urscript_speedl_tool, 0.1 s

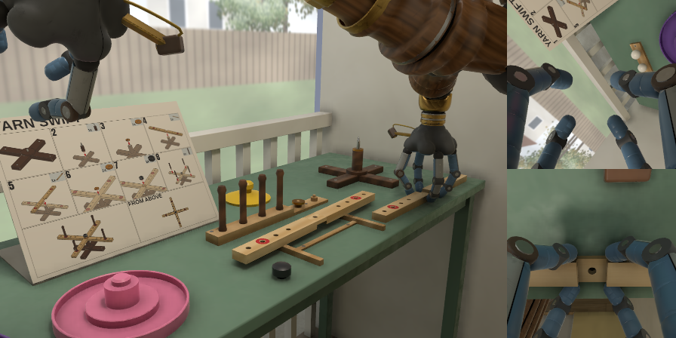R 456 363 1150, -1 100 0, 100 1 0, 55, tips 0 -37 179, 37 -1 179, 0 37 179, -37 1 179. L -261 25 516, -64 58 50, 54 81 -24, 70, tips 0 45 179, 45 0 179, 0 -45 179, -45 0 179. Base. Camera 382, 0 25 97, 100 0 0

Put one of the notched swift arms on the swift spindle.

speedl(in_tool([0.000, 0.000, 0.000, 0.00, 0.00, 0.00]), a=5) # right
rq_move(209) # right
set_thumb([0.000, 0.014, -0.001]) # right
set_index([-0.023, -0.002, -0.003]) # right
set_middle([0.000, -0.024, -0.002]) # right
set_ring([0.026, 0.001, -0.002]) # right
speedl(in_tool([0.000, 0.000, 0.000, 0.00, 0.00, 0.00]), a=5) # left
rq_move(164) # left
set_thumb([0.000, 0.000, 0.000]) # left
set_index([0.000, 0.000, 0.000]) # left
set_middle([0.000, 0.000, 0.000]) # left
set_ring([0.000, 0.000, 0.000]) # left
set_base([0.000, 0.000, 0.00])
